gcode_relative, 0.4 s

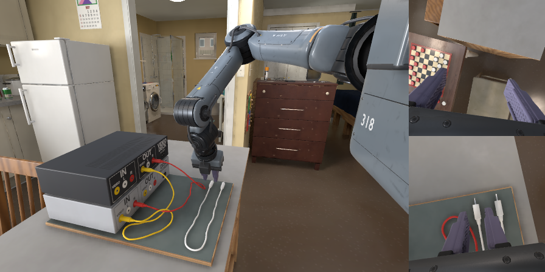R 381 -389 58, 0 -47 -88, -100 1 0, 27. L 511 403 404, 25 -23 -94, -97 -7 -24, 94. Base. Camera 228 250 428, 25 -91 -32, -96 -27 0

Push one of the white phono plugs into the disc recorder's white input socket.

T1 G91 G1 X0.7 Y-7.3 Z-16.2 A0.0 B0.0 C0.0 S20.3
